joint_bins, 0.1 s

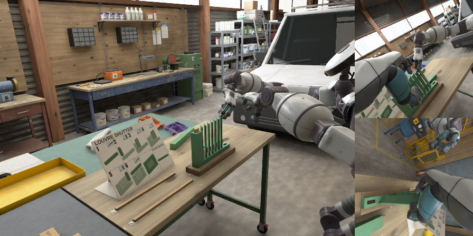R joints 113 41 -68 103 105 -63 -68, 741 -3 242, 49 24 -84, -44 90 0, 18, tips 25 31 134, 25 83 136, 9 56 78. L joints 123 84 -73 136 97 -36 8, 566 186 325, 32 -38 -87, -58 65 -50, 29, tips 24 -24 133, 24 -92 135, 9 -54 92. Torso joints 398. Base. Camera 423 1444 708, 36 -88 -30, -93 -36 -6

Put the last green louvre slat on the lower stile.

128 128 127 129 126 128 129 6 128 128 128 128 128 128 128 128 128 128 128 128 128 128 128 128 63 128 128 128 128 128 128 128 128 128 128 128 128 128
